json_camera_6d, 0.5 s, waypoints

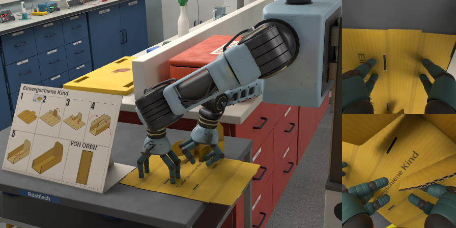R 87 162 1569, -20 94 29, 96 13 23, 34, tips 19 -25 109, 19 25 109, -19 25 110, -19 -25 109. L -36 190 1539, 5 94 35, -90 -11 42, 93, tips 19 54 131, 19 -54 131, -19 -55 131, -19 54 131. Base. Camera 723, -5 -94 -34
{"right": {"position": [0.087, 0.162, 1.569], "rotation": [-0.178, -0.324, 0.929, 0.964, 0.132, 0.231], "gripper": 0.034, "thumb": [0.019, -0.025, 0.109], "index": [0.019, 0.025, 0.109], "middle": [-0.019, 0.025, 0.110], "ring": [-0.019, -0.025, 0.109]}, "left": {"position": [-0.036, 0.190, 1.539], "rotation": [-0.432, 0.337, -0.837, -0.901, -0.106, 0.422], "gripper": 0.093, "thumb": [0.019, 0.054, 0.131], "index": [0.019, -0.054, 0.131], "middle": [-0.019, -0.055, 0.131], "ring": [-0.019, 0.054, 0.131]}, "base": [0.000, 0.000, 0.000]}

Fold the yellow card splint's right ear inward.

{"right": {"position": [0.048, 0.154, 1.597], "rotation": [-0.119, -0.333, 0.936, 0.973, 0.151, 0.177], "gripper": 0.034, "thumb": [0.019, -0.025, 0.109], "index": [0.019, 0.025, 0.109], "middle": [-0.019, 0.025, 0.109], "ring": [-0.019, -0.025, 0.109]}, "left": {"position": [-0.036, 0.200, 1.540], "rotation": [-0.431, 0.335, -0.838, -0.901, -0.105, 0.422], "gripper": 0.093, "thumb": [0.019, 0.055, 0.131], "index": [0.019, -0.054, 0.132], "middle": [-0.019, -0.053, 0.132], "ring": [-0.019, 0.053, 0.132]}, "base": [0.000, 0.000, 0.000]}
